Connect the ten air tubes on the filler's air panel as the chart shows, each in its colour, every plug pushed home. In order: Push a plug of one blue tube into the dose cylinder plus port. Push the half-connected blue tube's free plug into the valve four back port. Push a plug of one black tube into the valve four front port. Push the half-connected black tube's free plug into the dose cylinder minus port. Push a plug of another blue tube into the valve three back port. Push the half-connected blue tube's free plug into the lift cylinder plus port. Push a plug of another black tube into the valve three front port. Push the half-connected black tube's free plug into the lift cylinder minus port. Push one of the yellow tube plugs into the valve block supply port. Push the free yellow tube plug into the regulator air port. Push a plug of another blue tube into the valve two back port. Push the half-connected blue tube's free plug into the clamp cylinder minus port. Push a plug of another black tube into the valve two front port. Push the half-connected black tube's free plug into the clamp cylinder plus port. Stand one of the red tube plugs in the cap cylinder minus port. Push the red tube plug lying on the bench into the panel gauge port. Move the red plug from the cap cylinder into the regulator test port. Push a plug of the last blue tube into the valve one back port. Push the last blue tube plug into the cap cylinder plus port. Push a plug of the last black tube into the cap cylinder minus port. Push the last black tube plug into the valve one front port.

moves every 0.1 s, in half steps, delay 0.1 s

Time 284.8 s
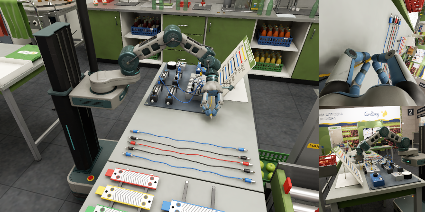C536 R564667466495566425427447458015t500480656i513500654m500514654r480500656e512589532

R484442507516440502500t500505498i497500499m500496498r509500496
R486452513517434503500t500507497i496500498m500495498r511500495
R491464513518432505500t500508496i494500497m500494497r513500494
R491468513517434508500t500509496i493500496m500493496r514500493
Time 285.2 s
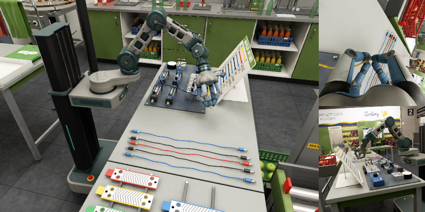C536 R563656468525574438455452425012t500481656i511500653m500511653r481500656e489569528

R491472515516434510500t500510495i492500495m500492495r516500492
R496476515516432510500
R498480514515432513500i493500496
R498482516511432515500
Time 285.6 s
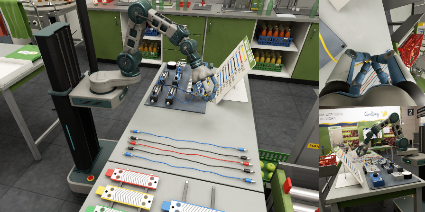C536 R561650473544582463500459409010t500481656i510500652m500510652r482500656e474563521

R503486521509430516500
R505486522507430516500
R507488521506432517500
R509490525504432518500
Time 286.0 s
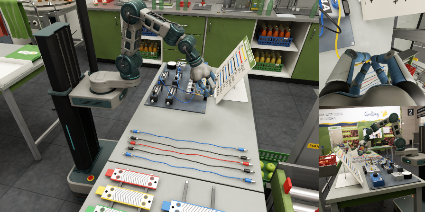C536 R562647478546589491549466420010t500481656i510500652m500510652r482500656e472563512

R509492529501432517500
R509494529499432518500
R512496532497432519500
R515496533495432518500
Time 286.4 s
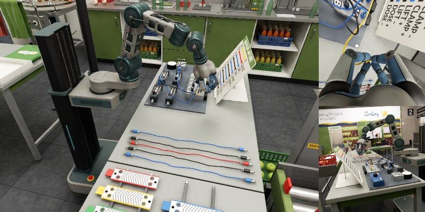C536 R563645486533594510585475454010t500481656i510500652m500510652r482500656e479565504

R515496537493432514500
R514496540491432513500
R515498544489434514500
R517498547488434512500
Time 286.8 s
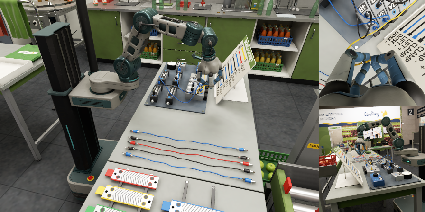C536 R565644494515597516599484504010t500481656i510500652m500510652r482500656e490570501

R517498552486432508500
R517498552484434507500
R516498556483434506500
R518498560482434504500
